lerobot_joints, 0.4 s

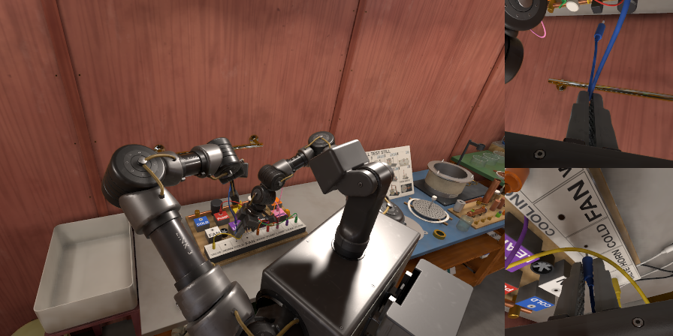R joints 100 34 -117 116 -43 -11 111, 519 -136 99, 24 36 -90, -83 56 0, 11. L joints 123 8 -100 109 -44 -20 149, 546 -117 398, 58 -60 -54, 72 70 0, 3. Torso joints 720. Camera -86 460 922, 58 -63 -51, -70 -71 7
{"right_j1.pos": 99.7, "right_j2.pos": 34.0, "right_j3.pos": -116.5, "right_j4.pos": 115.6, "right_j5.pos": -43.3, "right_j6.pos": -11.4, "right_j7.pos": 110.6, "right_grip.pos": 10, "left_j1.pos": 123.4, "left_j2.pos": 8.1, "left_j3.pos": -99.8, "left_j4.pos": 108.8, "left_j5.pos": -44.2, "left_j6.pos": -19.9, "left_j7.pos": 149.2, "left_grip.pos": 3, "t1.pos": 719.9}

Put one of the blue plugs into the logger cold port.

{"right_j1.pos": 96.6, "right_j2.pos": 33.7, "right_j3.pos": -117.0, "right_j4.pos": 113.9, "right_j5.pos": -41.8, "right_j6.pos": -13.1, "right_j7.pos": 108.2, "right_grip.pos": 0, "left_j1.pos": 123.2, "left_j2.pos": 8.2, "left_j3.pos": -99.9, "left_j4.pos": 108.6, "left_j5.pos": -44.0, "left_j6.pos": -19.8, "left_j7.pos": 148.8, "left_grip.pos": 0, "t1.pos": 719.8}
